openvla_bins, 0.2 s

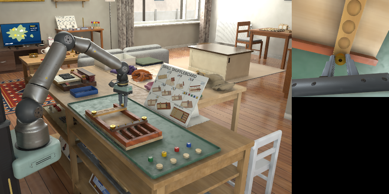R -136 43 1702, 0 94 33, -80 -20 56, 25. Base. Camera 693, 0 -94 -34

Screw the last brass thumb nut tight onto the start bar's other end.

128 128 128 129 128 129 93 128 128 128
